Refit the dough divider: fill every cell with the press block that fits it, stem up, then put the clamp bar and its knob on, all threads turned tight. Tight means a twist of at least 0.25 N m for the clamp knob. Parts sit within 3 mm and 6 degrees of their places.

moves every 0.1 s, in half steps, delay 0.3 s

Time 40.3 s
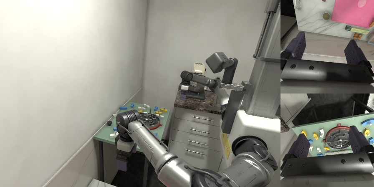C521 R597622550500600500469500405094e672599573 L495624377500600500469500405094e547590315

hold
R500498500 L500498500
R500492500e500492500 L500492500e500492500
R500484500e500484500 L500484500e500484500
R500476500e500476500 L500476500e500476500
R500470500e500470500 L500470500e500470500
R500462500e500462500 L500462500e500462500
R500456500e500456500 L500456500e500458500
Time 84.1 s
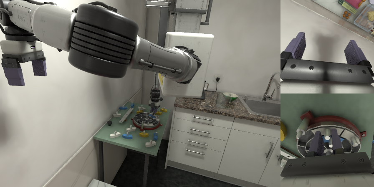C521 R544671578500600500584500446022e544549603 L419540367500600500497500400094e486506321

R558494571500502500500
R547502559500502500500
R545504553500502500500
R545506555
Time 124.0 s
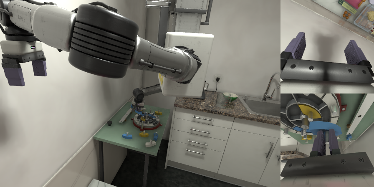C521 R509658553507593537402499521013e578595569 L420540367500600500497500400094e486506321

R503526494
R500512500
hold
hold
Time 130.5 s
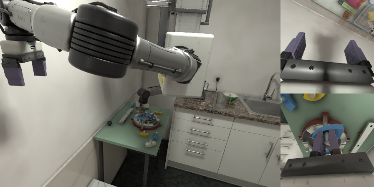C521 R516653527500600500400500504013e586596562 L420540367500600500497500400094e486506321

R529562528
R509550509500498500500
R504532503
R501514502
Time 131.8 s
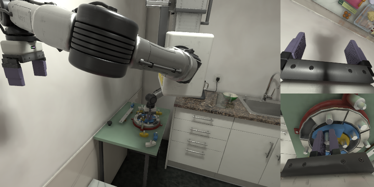C521 R530671540500600500400500492013e594583569 L419540367500600500497500400094e486506321

R502508499
hold
hold
R500500500
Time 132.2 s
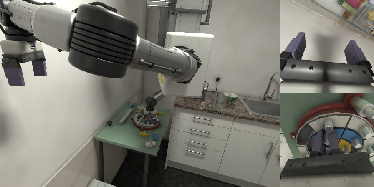C521 R530677540500600500400500492013e593586568 L419540367500600500497500400094e486506321

R500500500500500500510
R500500500500500500509
hold
hold
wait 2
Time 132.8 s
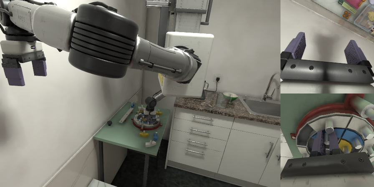C521 R530677540500600500400500492013e593586568 L419540367500600500497500400094e486506321

R500498500
R500482500
R500462496500498500500
R500444475500484500500
R501438447500468500512
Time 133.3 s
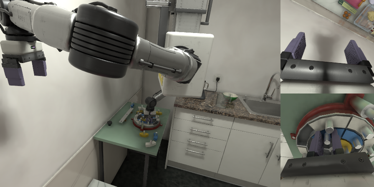C521 R530676540500600500400500492022e593586568 L419540367500600500497500400094e486506321

R501452418500452500500e480508506
R501476397500442500500e472534490
R501492388500436500500e466552475
R501502388500434500500
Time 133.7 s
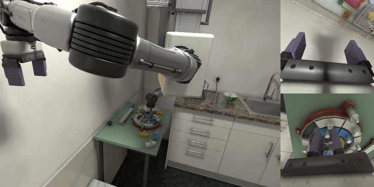C521 R530665533500600500403500477022e594583570 L419540367500600500497500400094e486506321

R502506390500436500500
R502510390499436498500
R501512393499438498500
R501514400498442501500
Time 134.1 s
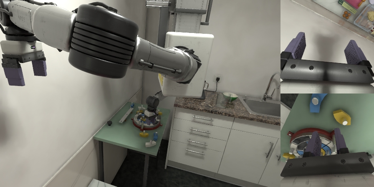C521 R531664510500600501424500435034e587592566 L419540367500600500497500400094e486506321

R500512416498452501500e460542456
R501510434499462498500
R500506457499474498500
R502504474500484500500
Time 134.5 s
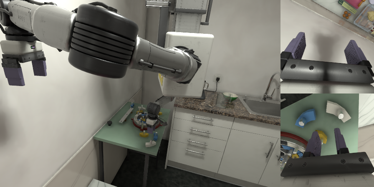C521 R531666488499600500458500409034e580604554 L419540367500600500497500400094e486506321

R501502488
hold
R500500500
hold
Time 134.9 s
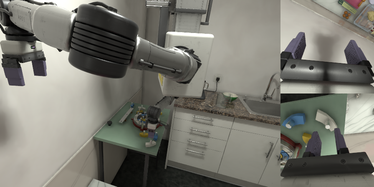C521 R531667480500600500475500403034e574609549 L420540367500600500497500400094e486506321

R503504501
R501520502
R501538502
R500552500
R500556500499500498466
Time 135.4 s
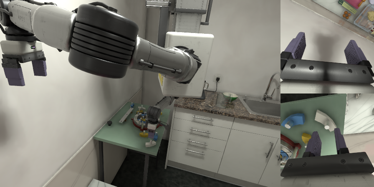C521 R531668480500600500475500403034e574610548 L419540367500600500497500400094e486506321

R500544500
R498528501
R500514500
hold
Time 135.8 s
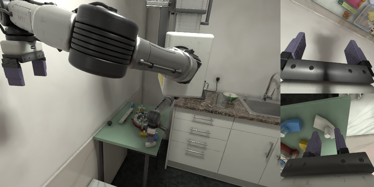C521 R531678480500600500475500403034e573610546 L419540367500600500497500400094e486506321

R500500500
hold
hold
hold
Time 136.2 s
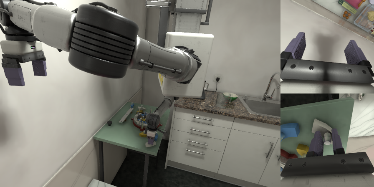C521 R531682480501600500475500403019e573611546 L419540367500600500497500400094e486506321

R500484500
R501464506500498500500
R507442530500494500500e501478545
R512430557500488500500
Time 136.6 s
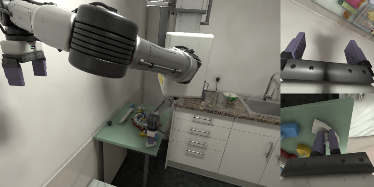C521 R531682480501600500474500403013e573611546 L419540367500600500497500400094e486506321

R520434587500482500500
R526448604500476500500
R529464616500474500500
R527474622500474500500
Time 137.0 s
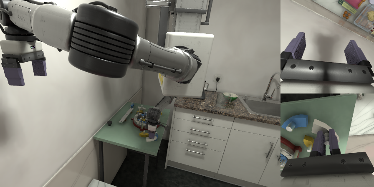C521 R532671486500600500479500402013e574607554 L419540367500600500497500400094e486506321

R528484624500474500500e472388608
R529494621500474500500e464386597
R528504615500474500500
R525512605500478500500
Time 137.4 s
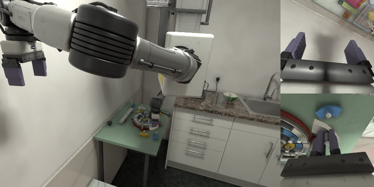C521 R538662509500600500496500400013e573588578 L419540367500600500497500400094e486506321

R519520581500482500500
R514528560502486499500
R509528534
R504520516500498500500
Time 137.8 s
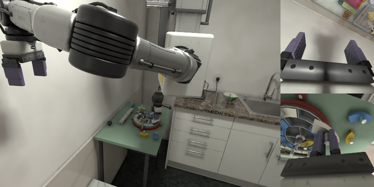C521 R544662533500600499515499401013e566567594 L419540367500600500497500400094e486506321

R500512504
hold
R500500500
hold
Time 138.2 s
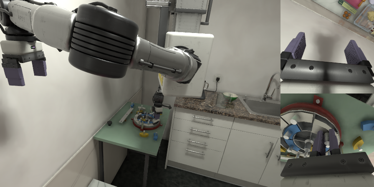C521 R546668542500600500521500402013e564563596 L419540367500600500497500400094e486506321

R500502500
R500512500
R500524500
R502532499
R502534499
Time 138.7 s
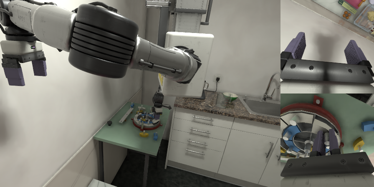C521 R546668542500600500521500402013e564564596 L419540367500600500497500400094e486506321

R502528499
R500518500
R501508502
hold
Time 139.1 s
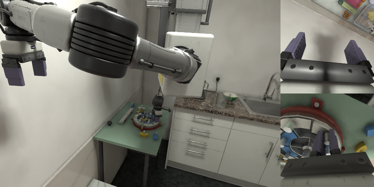C521 R546675542500600500521500402013e566568594 L419540367500600500497500400094e486506321

R500500500
hold
R499500498500500500510
hold
hold
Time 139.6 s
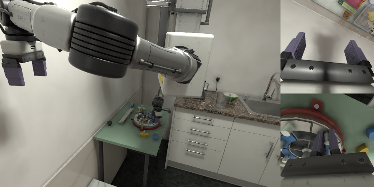C521 R546677542500600500521500402013e566570593 L419540367500600500497500400094e486506321

hold
hold
hold
R500496500
R500484500
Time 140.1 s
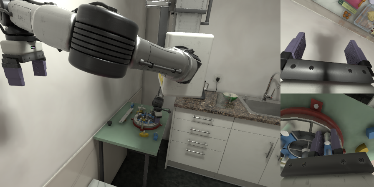C521 R546677542500600500521500402023e566570592 L419540367500600500497500400094e486506321

R501466497
R499442482501496502500
R496430459500492500511
R493446424500488500500
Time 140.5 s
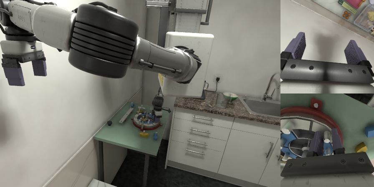C521 R546675541500600500521500402023e566569593 L419540367500600500497500400094e486506321

R491474394500484500500
R492502379500482500500
R491516387500482500500e517600430
R494520408500484500500
